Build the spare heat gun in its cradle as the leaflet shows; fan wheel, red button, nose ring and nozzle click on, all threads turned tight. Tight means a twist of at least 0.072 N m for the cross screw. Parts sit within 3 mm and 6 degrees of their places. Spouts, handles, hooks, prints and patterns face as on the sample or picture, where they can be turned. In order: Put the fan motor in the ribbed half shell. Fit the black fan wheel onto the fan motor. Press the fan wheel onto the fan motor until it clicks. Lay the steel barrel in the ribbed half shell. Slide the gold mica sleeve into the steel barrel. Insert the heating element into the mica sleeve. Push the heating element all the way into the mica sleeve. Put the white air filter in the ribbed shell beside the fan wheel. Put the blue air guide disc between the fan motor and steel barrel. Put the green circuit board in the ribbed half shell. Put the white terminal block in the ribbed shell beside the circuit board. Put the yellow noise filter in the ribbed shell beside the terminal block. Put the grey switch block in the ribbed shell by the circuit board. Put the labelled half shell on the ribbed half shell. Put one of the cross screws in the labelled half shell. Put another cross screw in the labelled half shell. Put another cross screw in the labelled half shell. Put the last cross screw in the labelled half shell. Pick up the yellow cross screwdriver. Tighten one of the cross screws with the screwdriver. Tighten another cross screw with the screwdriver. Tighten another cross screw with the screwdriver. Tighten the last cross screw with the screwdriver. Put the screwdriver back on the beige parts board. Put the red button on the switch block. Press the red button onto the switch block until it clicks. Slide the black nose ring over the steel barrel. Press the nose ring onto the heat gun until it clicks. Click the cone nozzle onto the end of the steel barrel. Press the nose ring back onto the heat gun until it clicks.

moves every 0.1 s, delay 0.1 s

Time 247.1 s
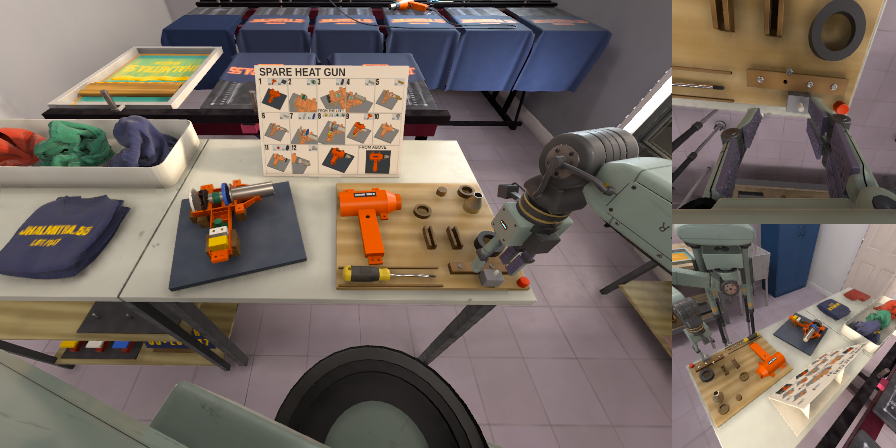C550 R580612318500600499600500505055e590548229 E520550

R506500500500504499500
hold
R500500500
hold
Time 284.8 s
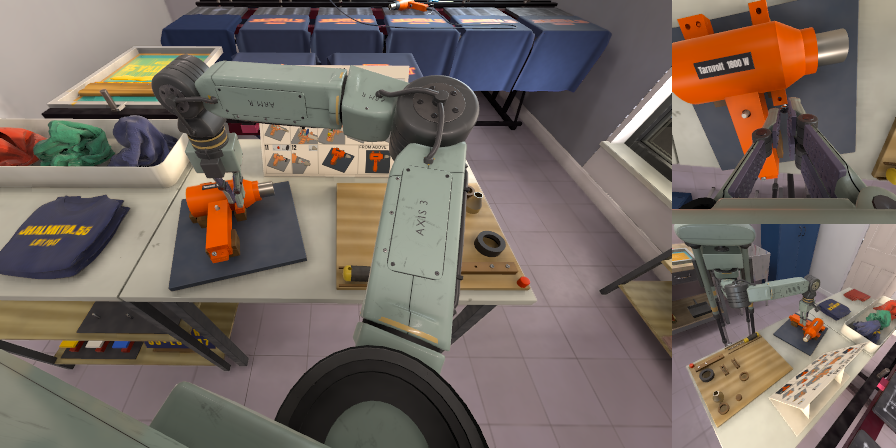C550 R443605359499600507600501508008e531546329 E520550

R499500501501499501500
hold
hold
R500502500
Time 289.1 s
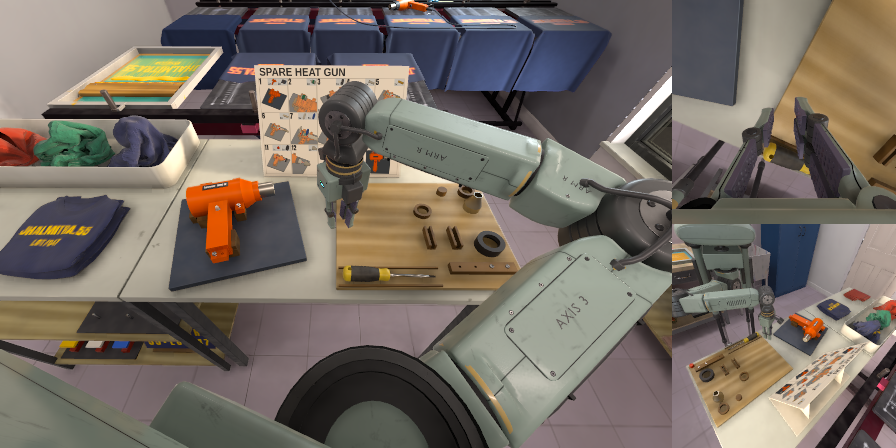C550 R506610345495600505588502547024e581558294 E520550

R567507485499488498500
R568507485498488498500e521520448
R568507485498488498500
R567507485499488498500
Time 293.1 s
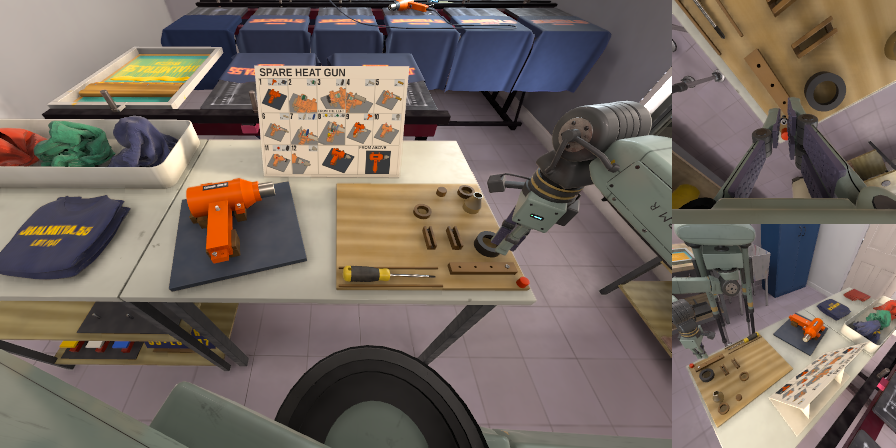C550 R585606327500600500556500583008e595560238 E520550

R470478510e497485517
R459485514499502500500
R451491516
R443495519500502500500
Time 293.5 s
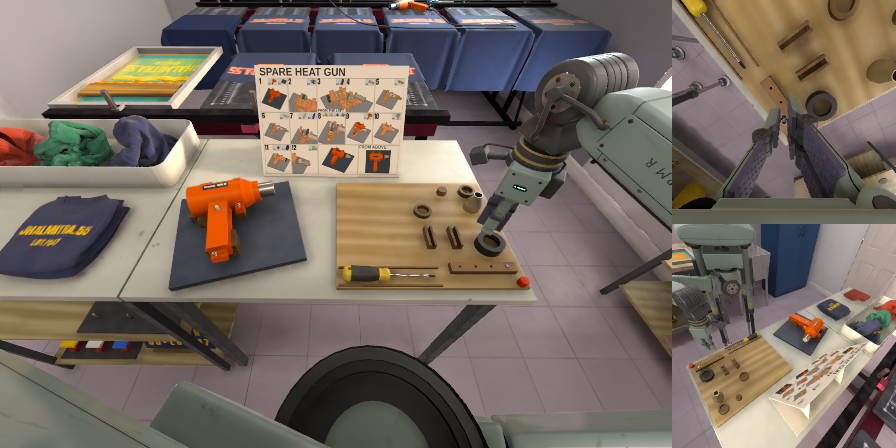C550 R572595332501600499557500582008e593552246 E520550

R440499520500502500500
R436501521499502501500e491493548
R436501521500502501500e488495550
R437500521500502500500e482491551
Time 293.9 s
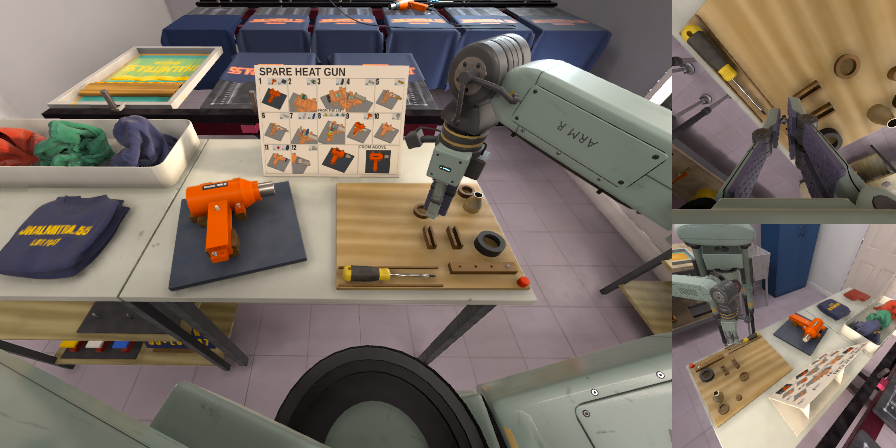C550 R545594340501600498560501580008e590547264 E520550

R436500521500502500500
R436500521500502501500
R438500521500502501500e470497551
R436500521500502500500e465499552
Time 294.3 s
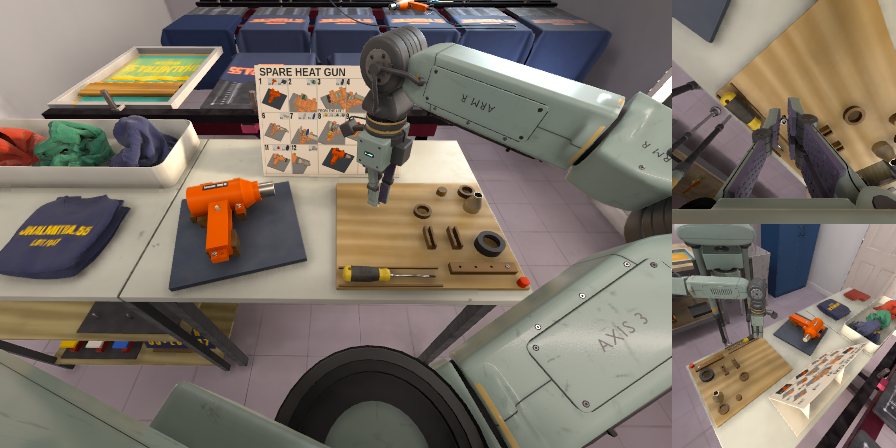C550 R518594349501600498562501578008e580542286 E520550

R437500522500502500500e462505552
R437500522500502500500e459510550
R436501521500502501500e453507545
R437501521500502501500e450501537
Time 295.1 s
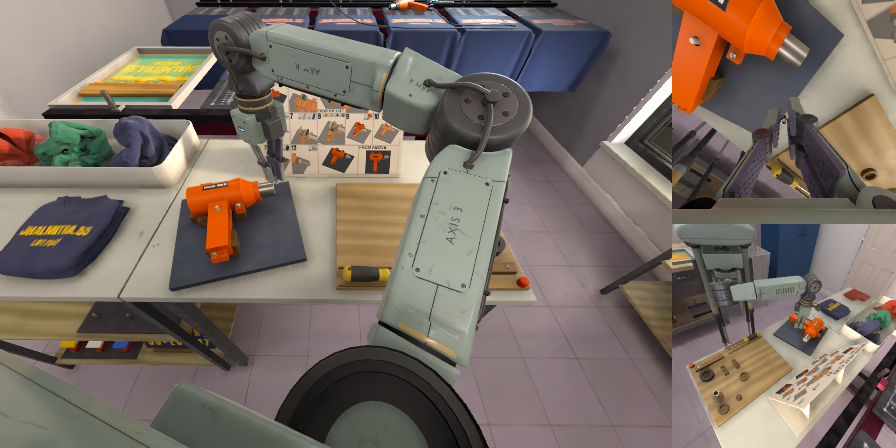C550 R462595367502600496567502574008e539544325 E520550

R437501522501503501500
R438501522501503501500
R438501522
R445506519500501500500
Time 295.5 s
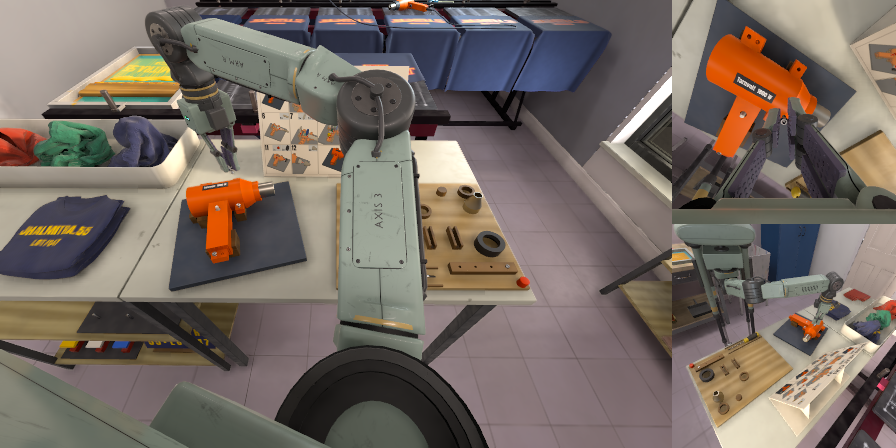C550 R438595375502600495570503572008e509547332 E520550

R454511517501501500500
R471517512501501500500
R484522508
R494520505
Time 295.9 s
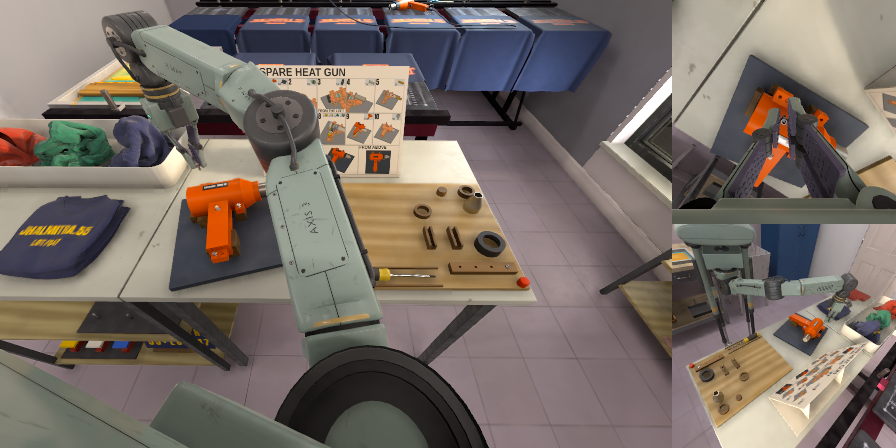C550 R415598382502600494571503571008e482552331 E520550

R499514502
hold
R501502501
R501500501
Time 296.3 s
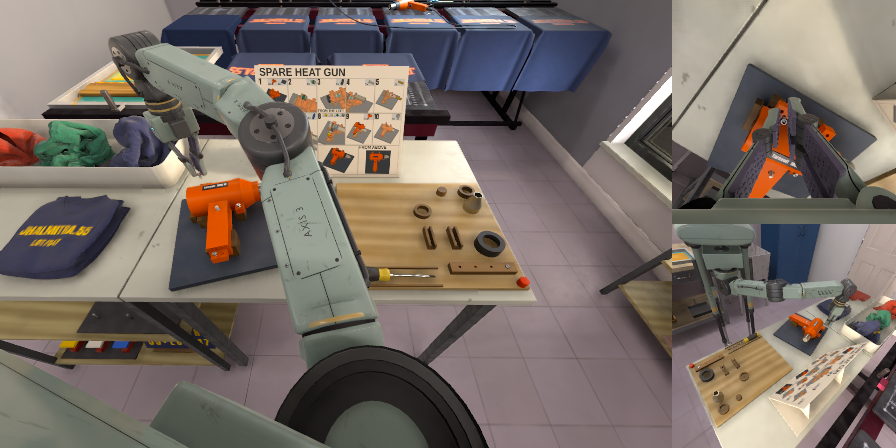C550 R412605384502600494571503570008e481555331 E520550

hold
hold
hold
R500501499
R500503498501501501500
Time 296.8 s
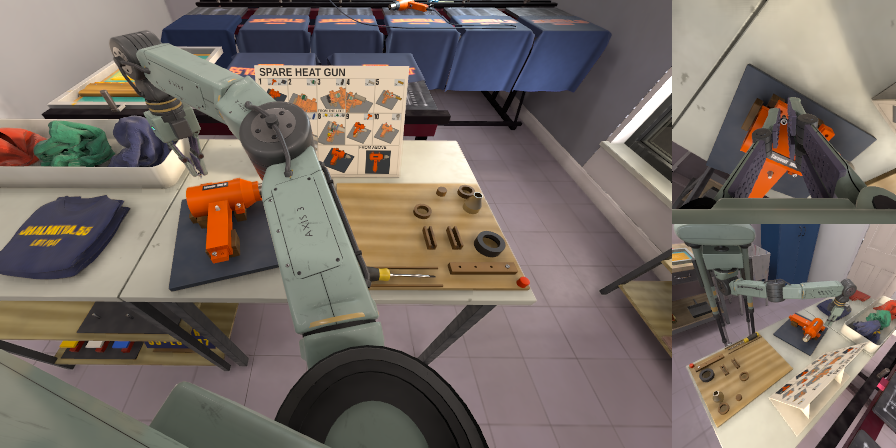C550 R412605384502600495571503570008e481555331 E520550

R500506497502501501500e509496502
R500507496
R499507496
R499507498501500501500
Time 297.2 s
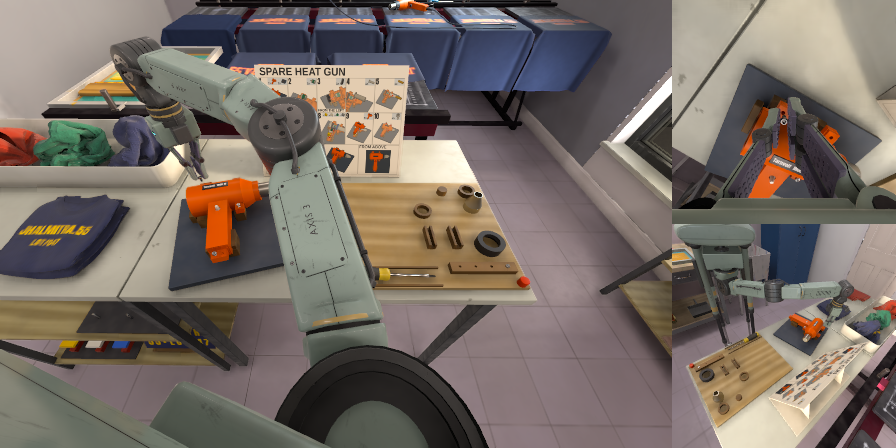C550 R412607382501600497572502570008e485554332 E520550

R500506499
R500503499
R500502500
hold
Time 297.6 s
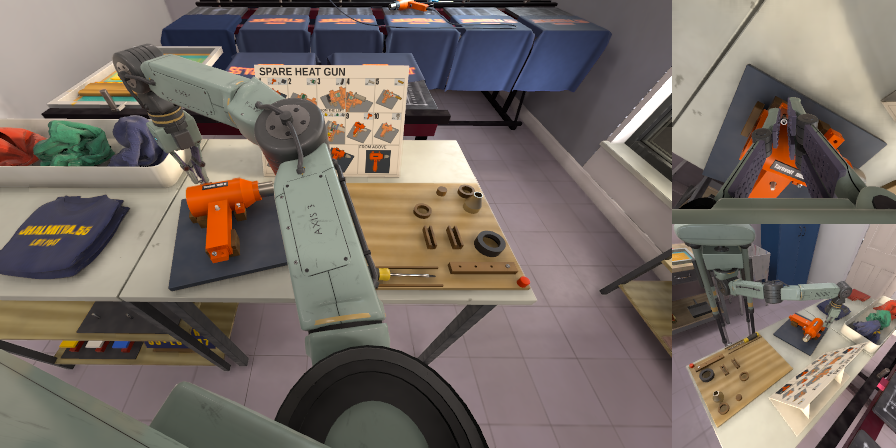C550 R412609382500600497572502570008e486555332 E520550

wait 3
R500501500
R500502500499499499500
R501503499
R500503499
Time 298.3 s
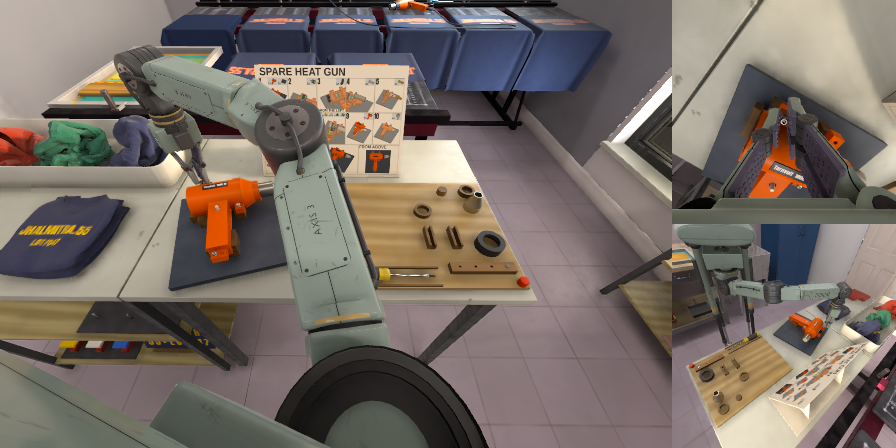C550 R412610382501600497571502570008e486555332 E520550

R500503500
hold
hold
hold
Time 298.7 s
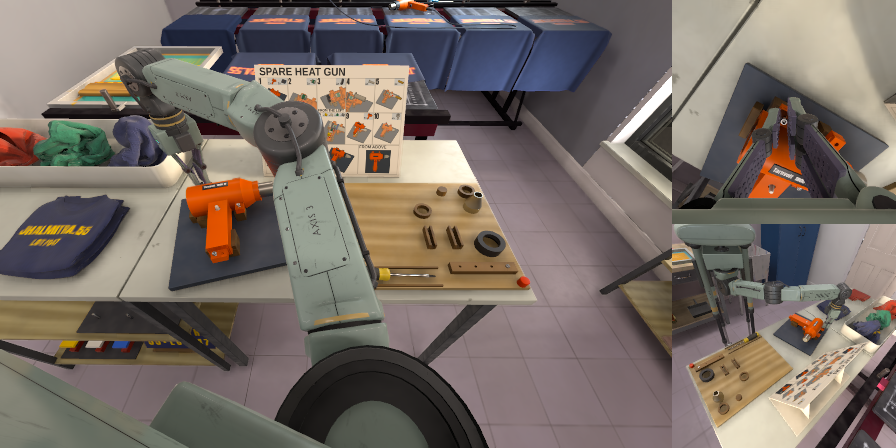C550 R412611382501600497571502570008e486556333 E520550

R500500500500500500505
hold
hold
hold
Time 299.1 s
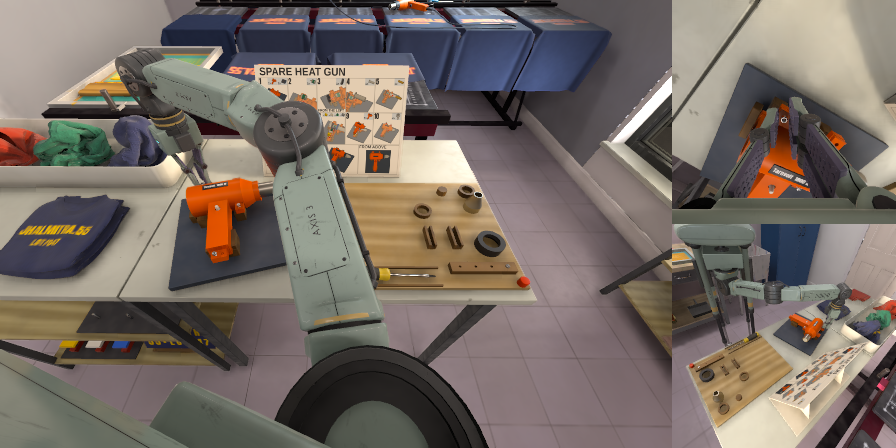C550 R412611382501600496571502570013e486556333 E520550

hold
hold
R500494500
R499486500
R499476500
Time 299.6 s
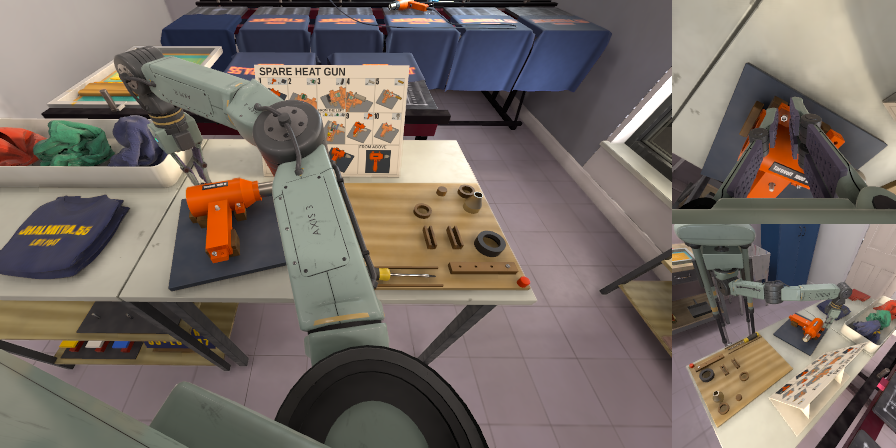C550 R412609382501600496571502570013e486556332 E520550

R501468499501500500511
R509468497501501500500
R521473494500502500500
R538482489500504500500
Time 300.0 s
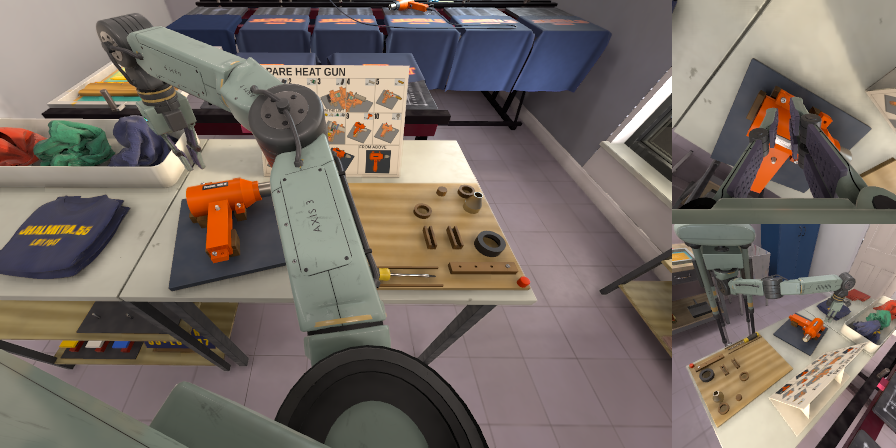C550 R415597381501600498572501570013e486550331 E520550

R553491485500506500500
R561497482500508500500
R565500481499508500500
R567500480499508500500e571502490
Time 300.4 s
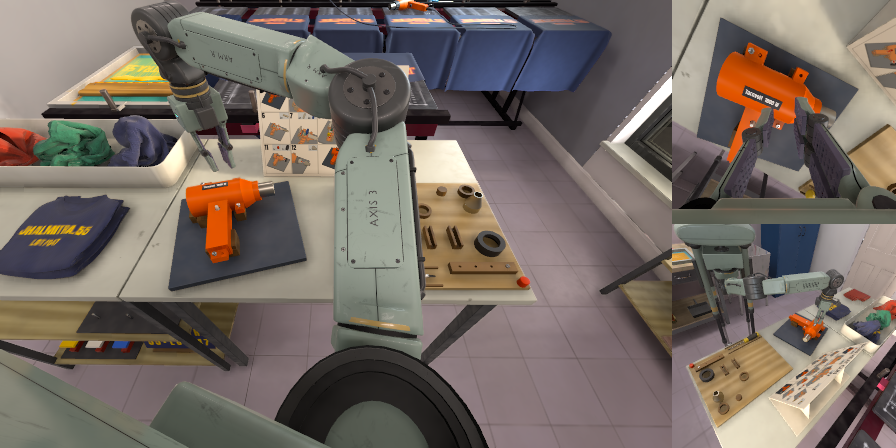C550 R438593374500600499578500562024e511543330 E520550

R566500480499508500500e567506486
R564501481499508500500e562501478
R565501480499508499500e558498472
R565500480499507499500
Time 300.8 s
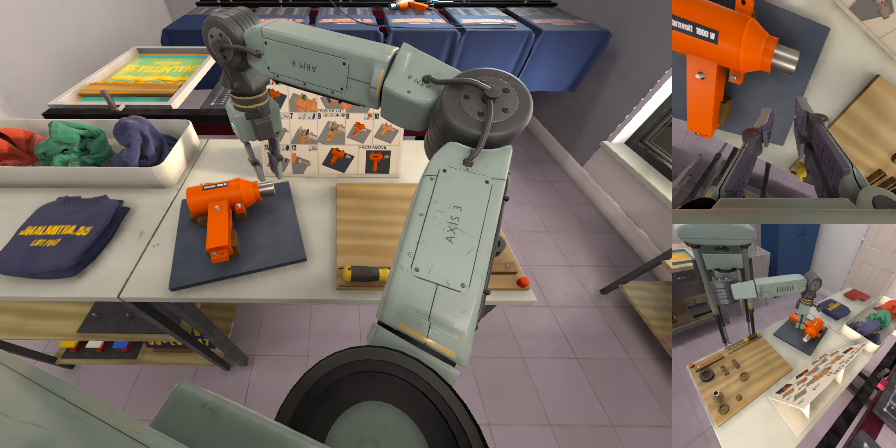C550 R466593366500600499585501553024e541543323 E520550

R566500481499508499500
R566500481499508500500
R564500481500507500500
R565501481500508499500
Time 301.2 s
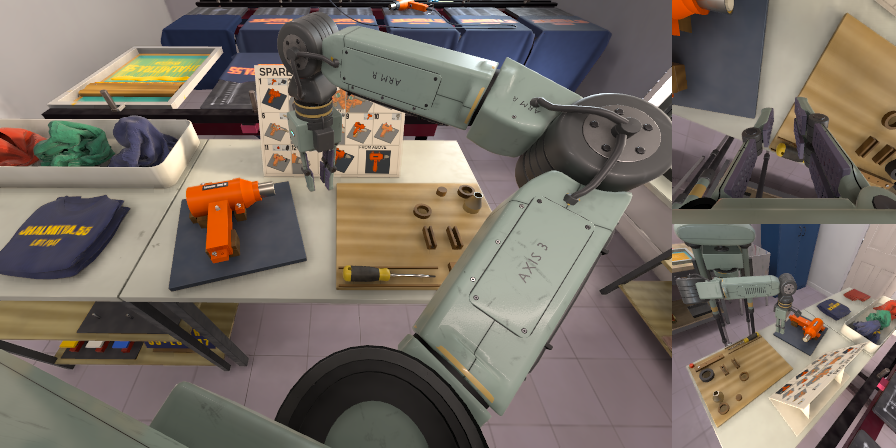C550 R494593357500600499590501543024e565542307 E520550

R566501480499508499500
R567500480499508500500
R566500480499508500500
R564501481500507500500
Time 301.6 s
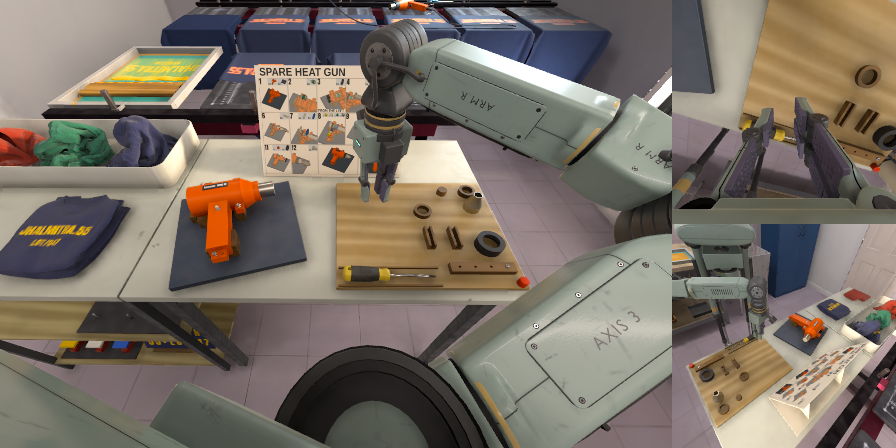C550 R523593348500600499595501531024e582545285 E520550

R564500481500507499500e518504450
R565500481500508499500e513503452
R565500481500508499500
R564501481500508500500
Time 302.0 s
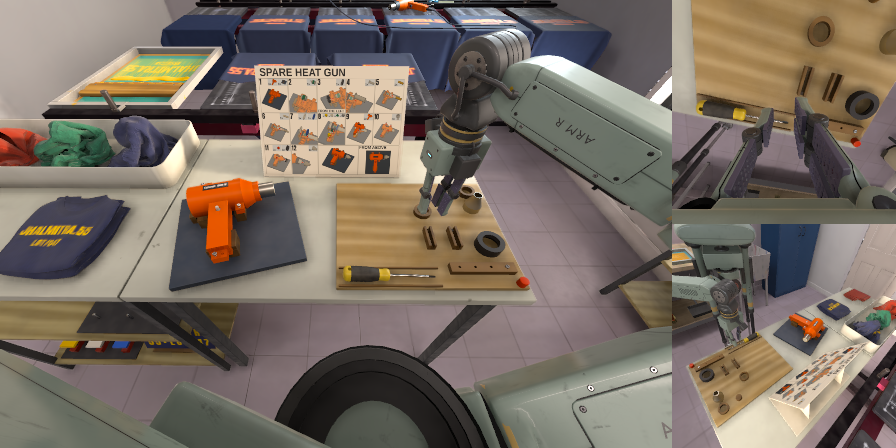C550 R552593340500600500598500520024e591548263 E520550

R562502482499507500500
R557505484500507499500
R550509485500506499500
R543513487500505499500
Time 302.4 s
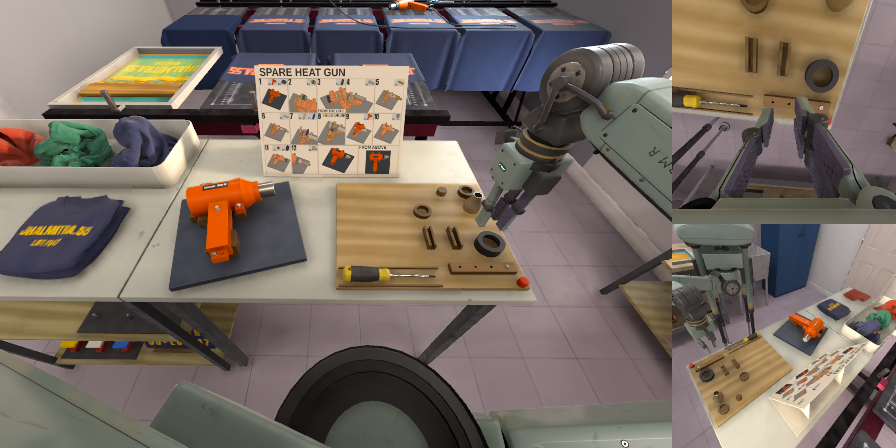C550 R575594333499600500599501511024e593552246 E520550

R536518490500504499500
R528523492500504499500
R521526494
R515528496500502499500
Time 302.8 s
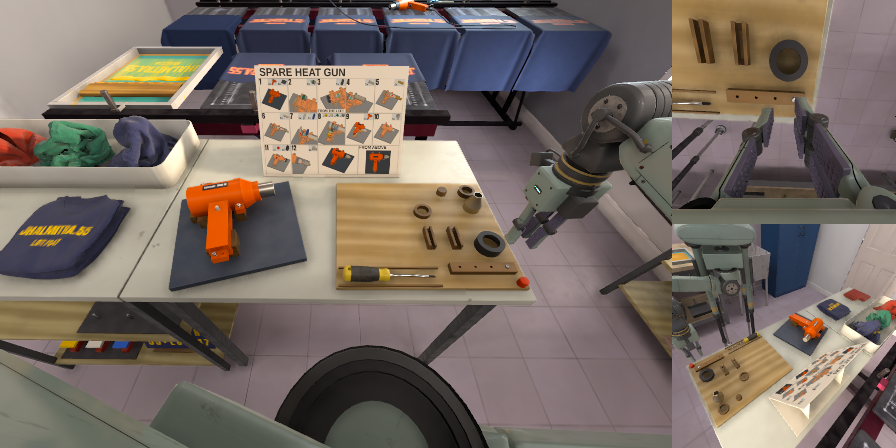C550 R591602328500600500600500504024e594557239 E520550

R508529498
R503525499
R501520500500500500500
R500514500
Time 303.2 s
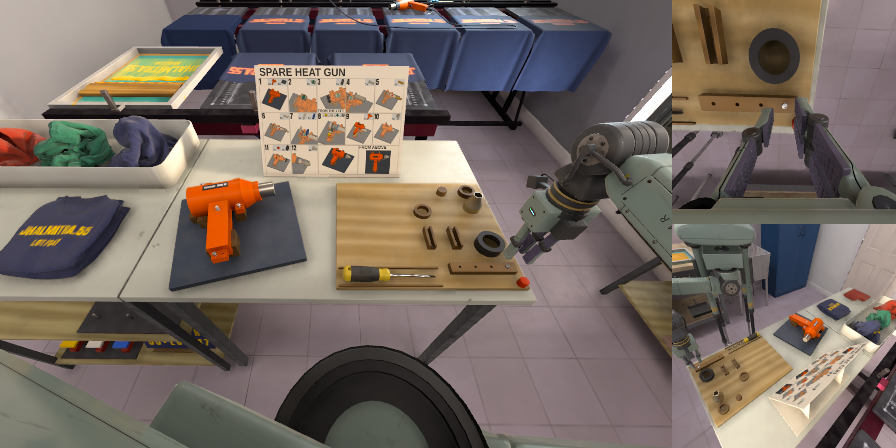C550 R596615327500600500600500502024e595563237 E520550

R500509500
R500504500
hold
hold
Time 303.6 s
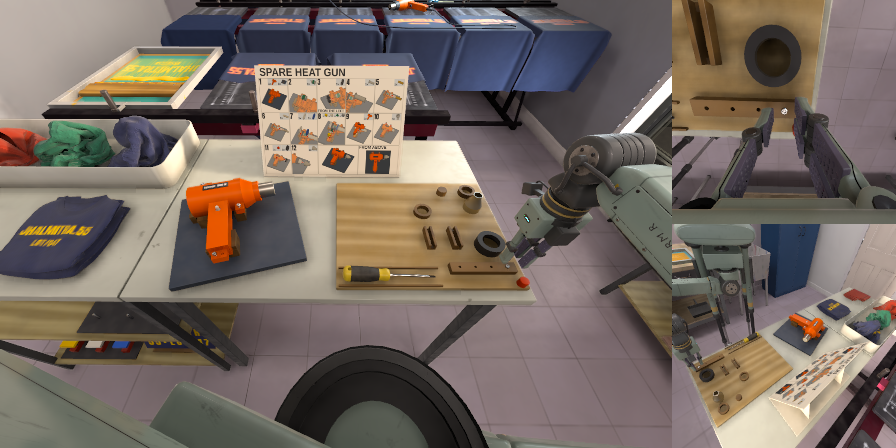C550 R596618327500600500600500502024e596565237 E520550

R500508501
R500516502
R500514502
R500508501
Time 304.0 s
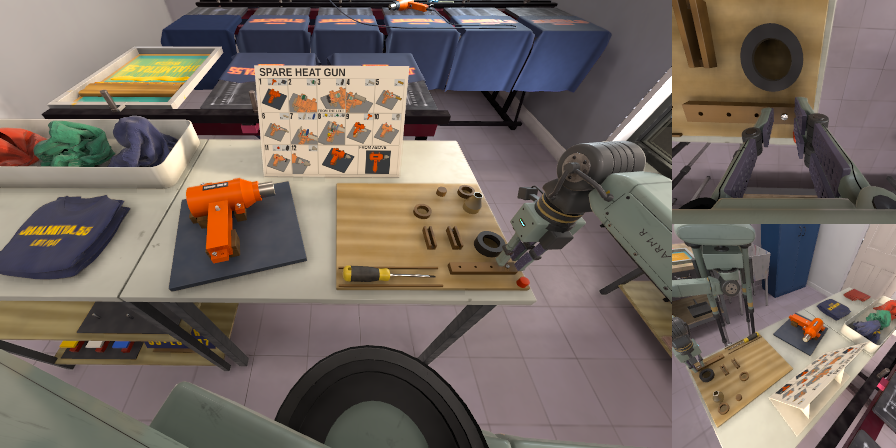C550 R596623327500600500600500502024e596567237 E520550

hold
hold
R500501500
R500501500500500500484
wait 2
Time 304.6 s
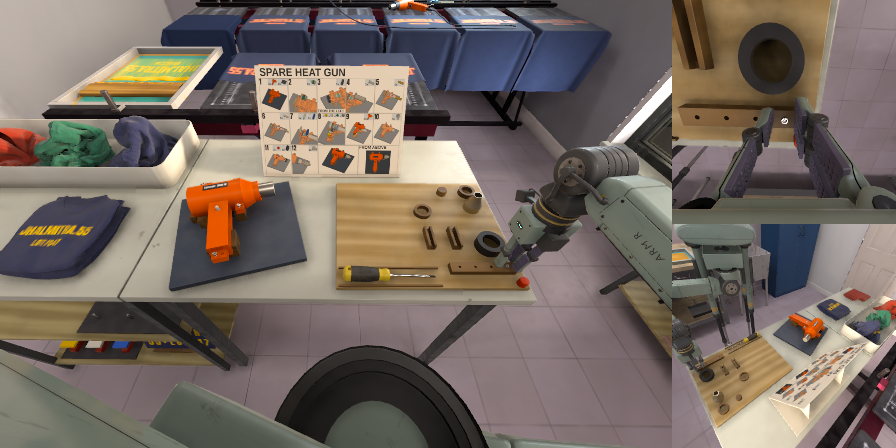C550 R596624328500600500600500502024e596568237 E520550

hold
hold
hold
hold
R500500500500500500497
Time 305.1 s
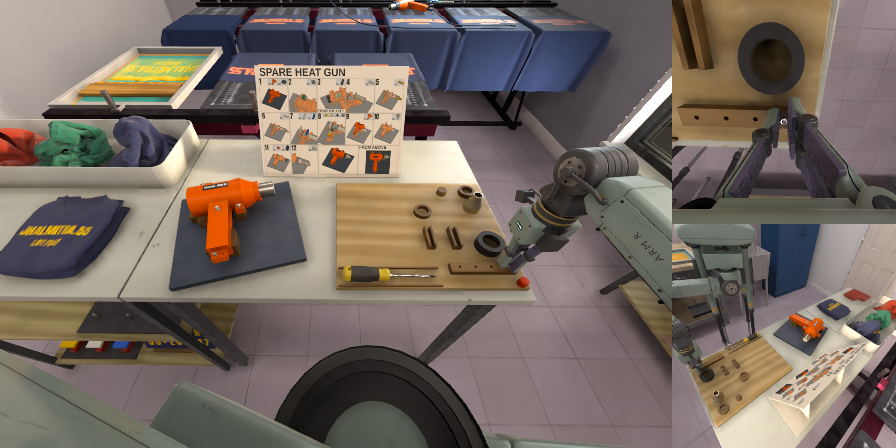C550 R596624328500600500600500502008e596568237 E520550

hold
hold
hold
hold
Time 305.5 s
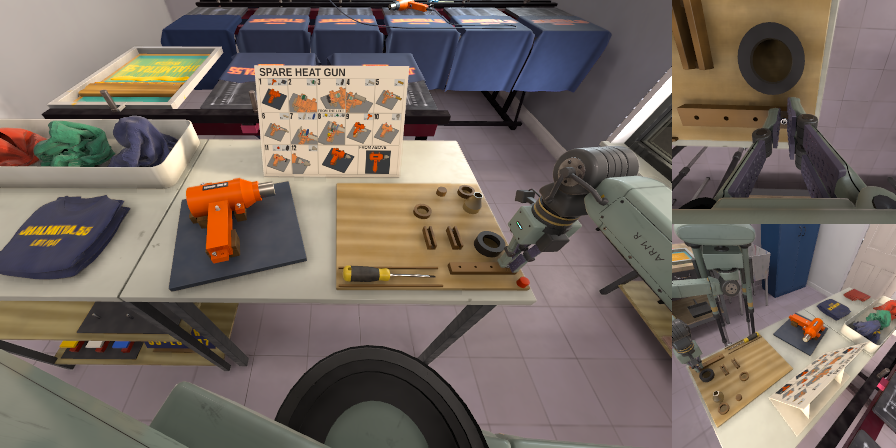C550 R596624328500600500600500502008e596568237 E520550

R500496500
R500492500
R500484500
R500477500
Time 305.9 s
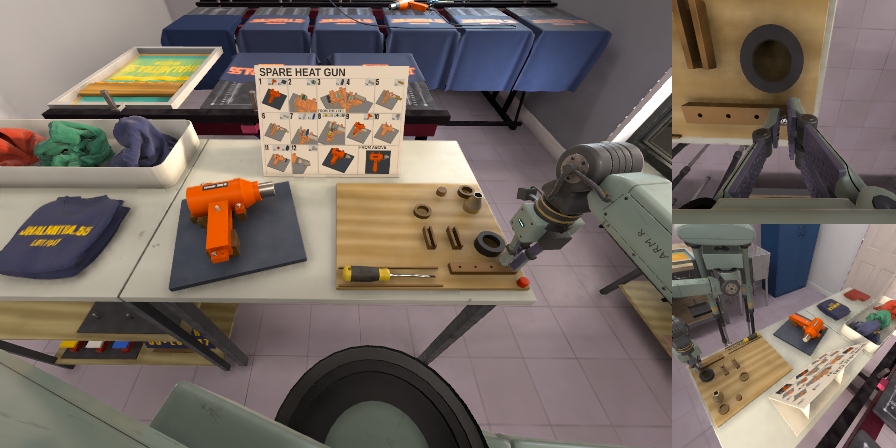C550 R596621327500600500600500502008e596567237 E520550

R500470500
R498467501
R491467503500499500500
R482471507500498500500
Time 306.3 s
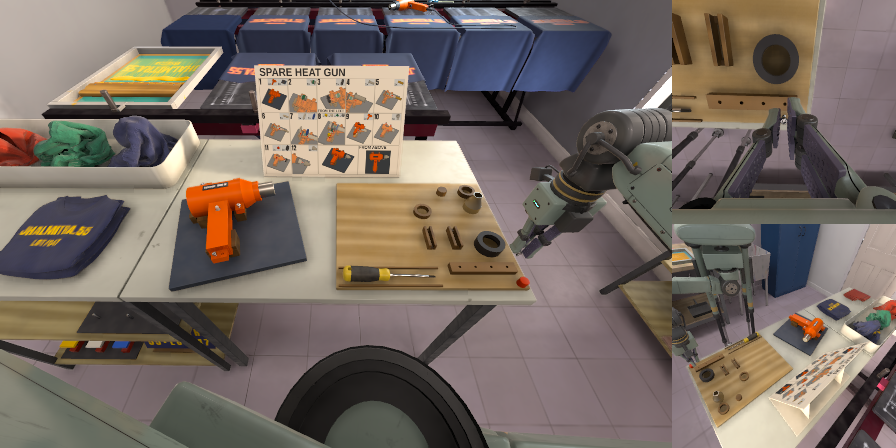C550 R595610328500600500600500502008e595561238 E520550

R470479512499497500500e499490516
R458486516499496500500
R447493520499494500500
R441498522500493500500
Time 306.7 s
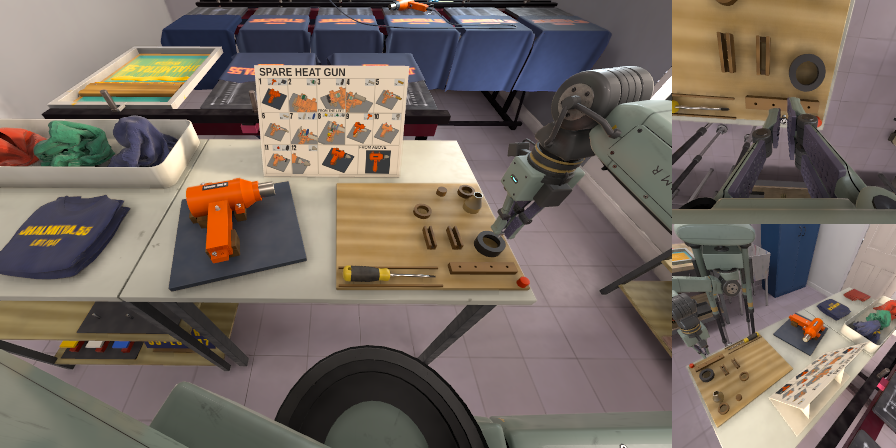C550 R580600333500600499600500508008e594556244 E520550

R439500523500494500500
R438500523499494501500
R437500523499493501500
R439500523500493501500
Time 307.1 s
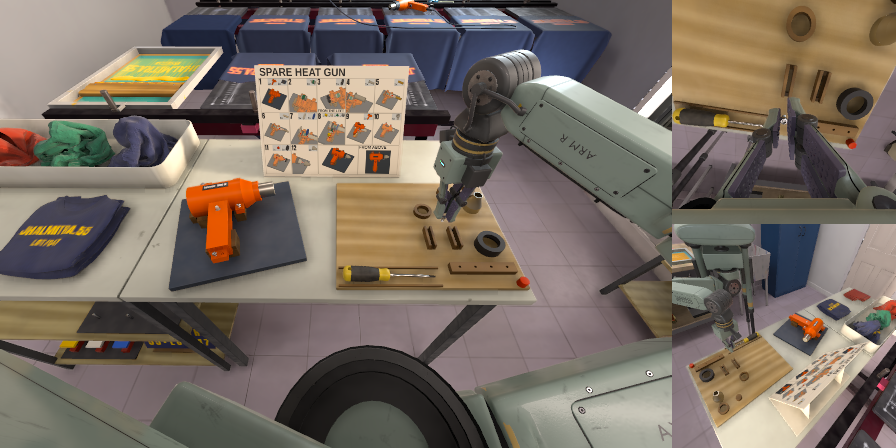C550 R553599344501600498598500518008e592551261 E520550

R439500523500494501500
R438500524500494501500
R437500524500493500500
R438501523500493500500
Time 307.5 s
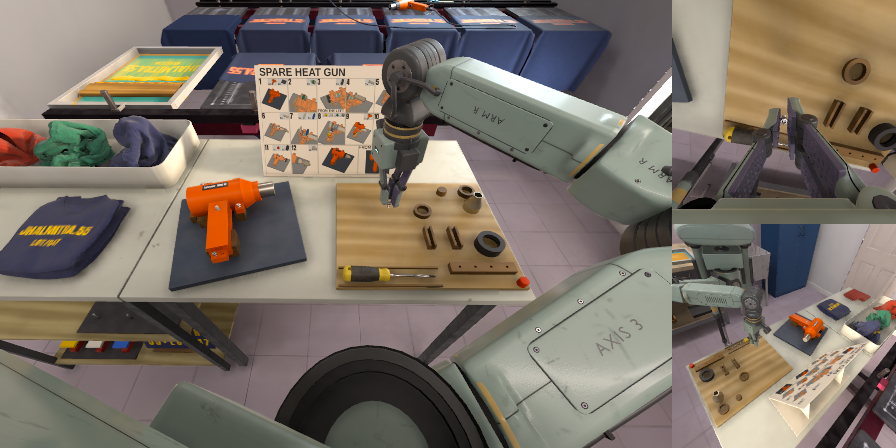C550 R526599354500600498596500527008e584548283 E520550

R439500523500494501500
R438500524500494501500e462501548
R439500524500494500500
R438501523500493500500
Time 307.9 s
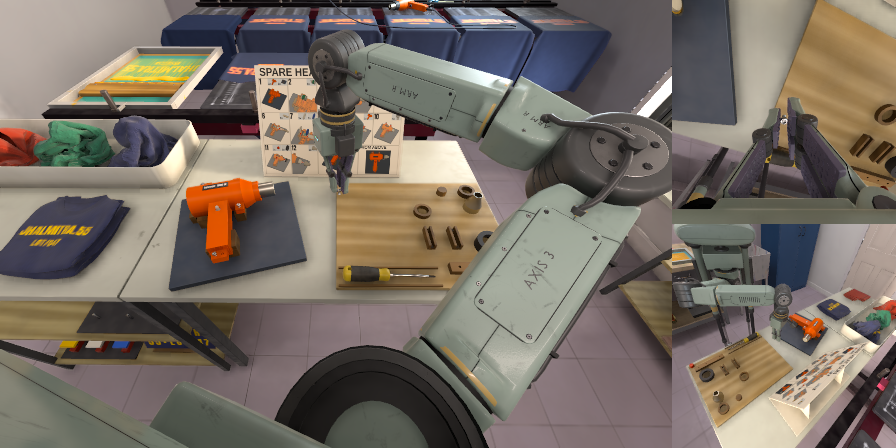C550 R498599364501600497593500536008e569546305 E520550

R438500523500493501500
R439500524500493501500
R439500524500494501500
R438500524500494500500
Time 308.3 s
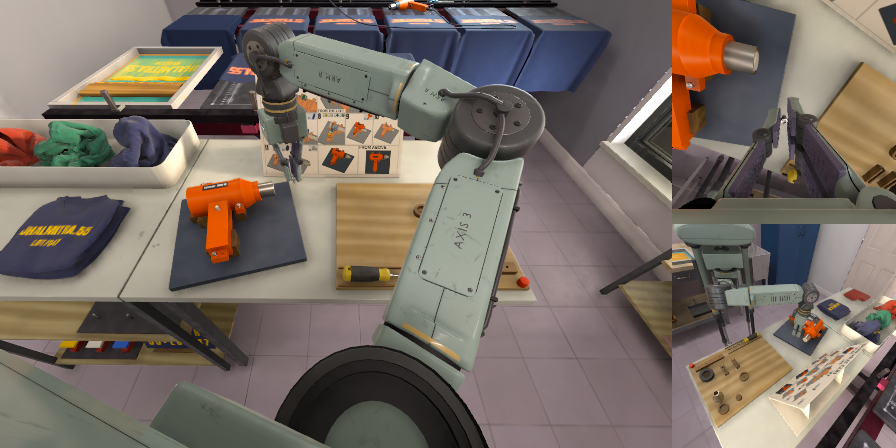C550 R471599374501600495589501546008e547547322 E520550

R438501524500493500500
R438501524501493501500
R444504523501494501500
R451507520501495500500
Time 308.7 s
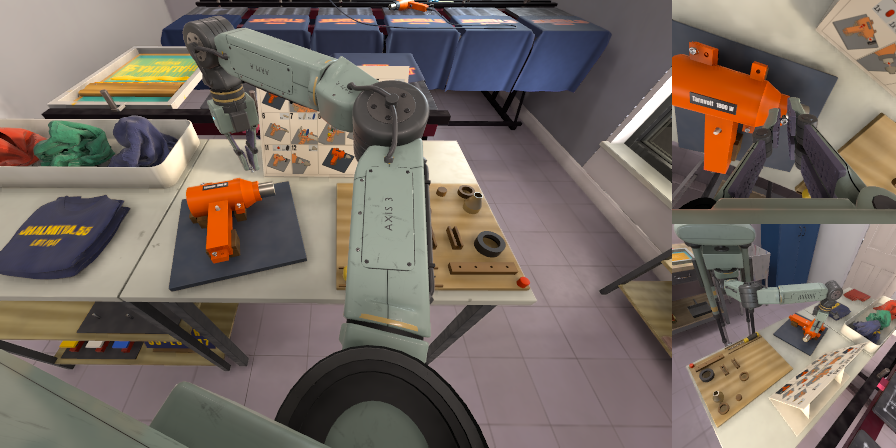C550 R444599384501600495584502554008e519549332 E520550

R469512513501497500500
R488514507
R499510504
hold
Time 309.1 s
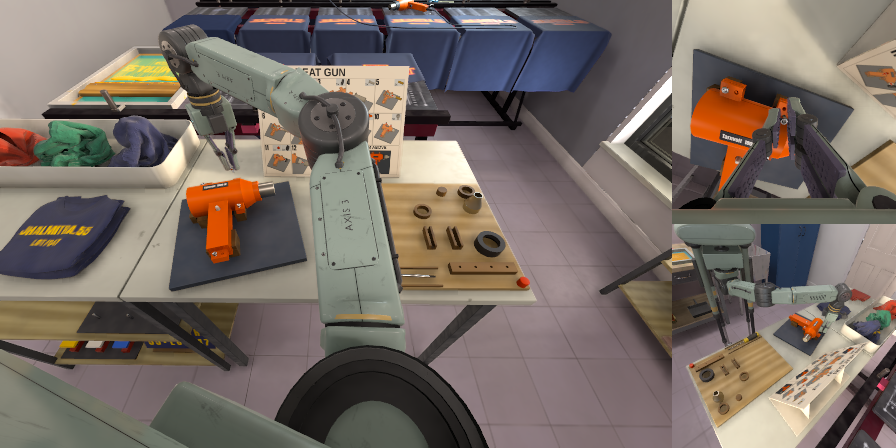C550 R432604388502600495582502557008e501554334 E520550

hold
R501500500
hold
R500502500
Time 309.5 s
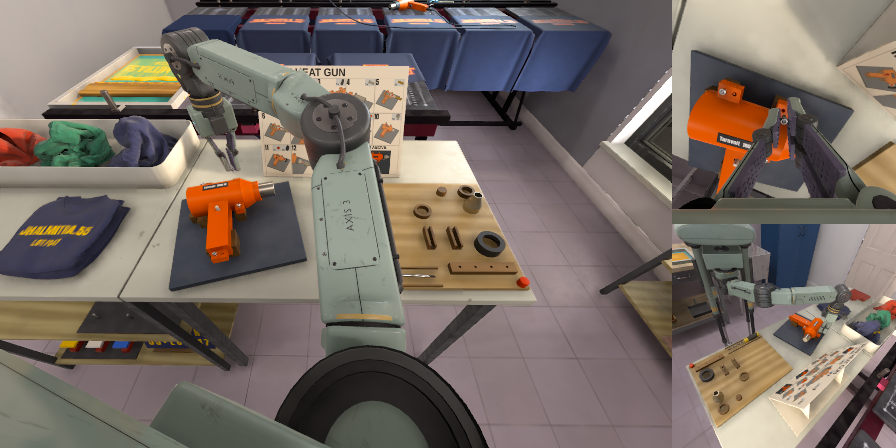C550 R433605389502600495582501557008e501554334 E520550

R500503499
R501506498501499501500
R501507498
R501508499
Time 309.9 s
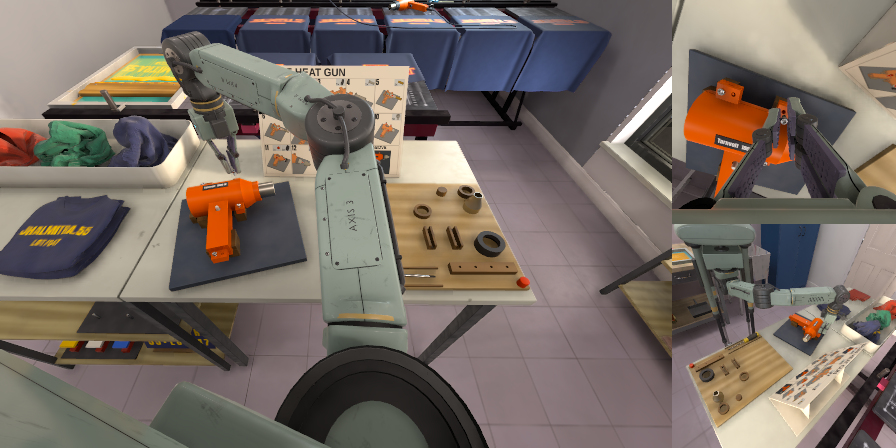C550 R433607388501600496581501558008e503555335 E520550

R500508499
R500506499
R500503500
hold
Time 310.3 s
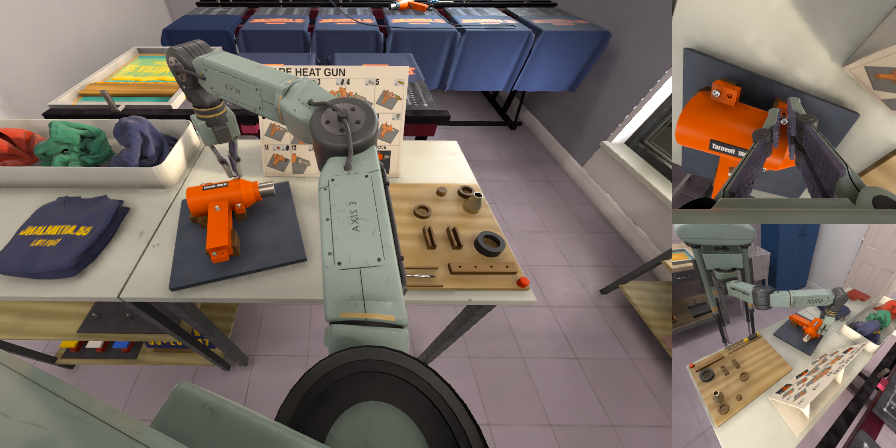C550 R433609388501600496581502558008e504556335 E520550

R500501500
hold
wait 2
R500501500
R500503500
